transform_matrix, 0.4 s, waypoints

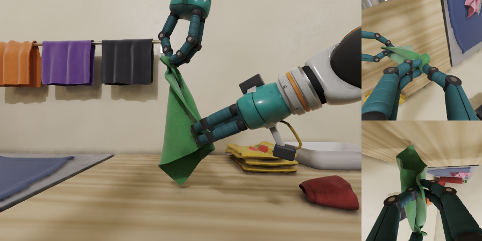R 485 -2 932, 53 76 -38, -84 51 -16, 0, tips 0 -8 146, 12 4 147, -12 5 148. L 521 59 1093, 16 34 -93, 36 86 38, 0, tips 0 9 145, 12 -7 146, -12 -7 145. Base. Head 6 0. Camera 182 9 956, 100 10 0, 10 -100 0
right matrix: -0.076 -0.845 0.530 0.485 -0.407 0.512 0.757 -0.002 -0.910 -0.158 -0.383 0.932; gripper: 0.000; thumb: 0.000 -0.008 0.146; index: 0.012 0.004 0.147; middle: -0.012 0.005 0.148
left matrix: -0.920 0.358 0.158 0.521 0.391 0.855 0.341 0.059 -0.013 0.376 -0.927 1.093; gripper: 0.000; thumb: 0.000 0.009 0.145; index: 0.012 -0.007 0.146; middle: -0.012 -0.007 0.145
base: 0.000 0.000 0.000
head: 0.098 0.000

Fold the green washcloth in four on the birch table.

right matrix: -0.083 -0.871 0.485 0.478 -0.547 0.446 0.708 -0.027 -0.833 -0.207 -0.513 0.939; thumb: 0.000 0.010 0.137; index: 0.012 -0.010 0.140; middle: -0.012 -0.009 0.140
left matrix: -0.827 0.522 0.207 0.511 0.562 0.778 0.282 0.066 -0.014 0.349 -0.937 1.088; thumb: 0.000 -0.003 0.139; index: 0.012 0.001 0.142; middle: -0.012 0.001 0.141
